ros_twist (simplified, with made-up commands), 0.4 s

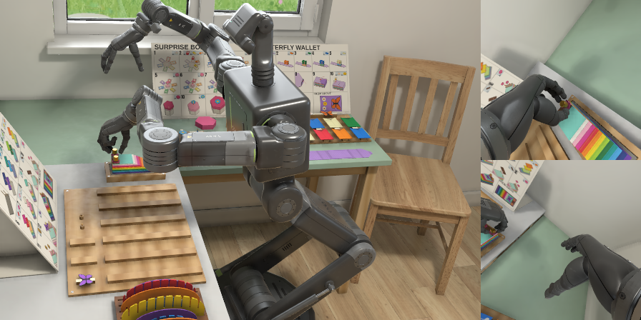R 368 -429 255, 0 0 -100, 100 0 0, 96, tips 15 -12 123, 21 106 124, 4 106 125, -13 107 122, -28 104 102. L 431 -212 75, -1 -1 -100, -89 46 1, 20, tips 15 -29 124, 24 -65 125, 7 -65 125, -10 -41 66, -22 -39 60. Base. Camera 711 1493 1060, -33 -80 -50, -94 33 10

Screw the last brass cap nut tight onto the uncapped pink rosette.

right_twist: {linear: {x: -0.001, y: -0.001, z: 0.000}, angular: {x: 0.00, y: 0.00, z: 0.00}}
right_gripper: {position: 0.096}
right_thumb: {thumb_x: 0.000, thumb_y: 0.000, thumb_z: 0.000}
right_index: {index_x: 0.000, index_y: 0.000, index_z: 0.000}
right_middle: {middle_x: 0.000, middle_y: 0.000, middle_z: 0.000}
right_ring: {ring_x: 0.000, ring_y: 0.000, ring_z: 0.000}
right_little: {little_x: 0.000, little_y: 0.000, little_z: 0.000}
left_twist: {linear: {x: -0.002, y: -0.002, z: 0.001}, angular: {x: 0.00, y: 0.00, z: 0.87}}
left_gripper: {position: 0.008}
left_thumb: {thumb_x: 0.000, thumb_y: -0.010, thumb_z: 0.000}
left_index: {index_x: 0.000, index_y: 0.013, index_z: 0.000}
left_middle: {middle_x: 0.000, middle_y: 0.012, middle_z: 0.000}
left_ring: {ring_x: 0.000, ring_y: 0.000, ring_z: 0.000}
left_little: {little_x: 0.000, little_y: 0.000, little_z: 0.000}
cmd_vel: {linear: {x: 0.000, y: 0.000}, angular: {z: 0.000}}
